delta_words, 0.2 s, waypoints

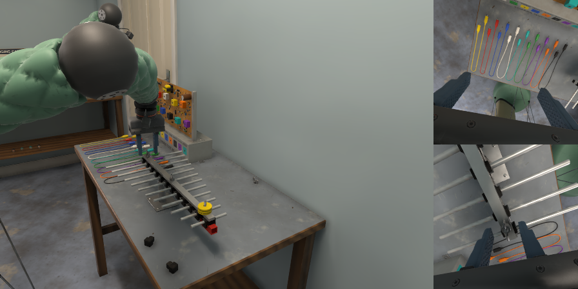R -224 429 984, -2 100 3, -91 0 -41, 42. L -416 209 1316, 0 100 0, 61 0 -79, 110. Camera 577, 1 38 93, 100 -3 0

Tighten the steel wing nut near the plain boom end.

R left 5 down 1 near 18 tipnear 2 ccw 5 tipright 1 L right 0 tipaway 0
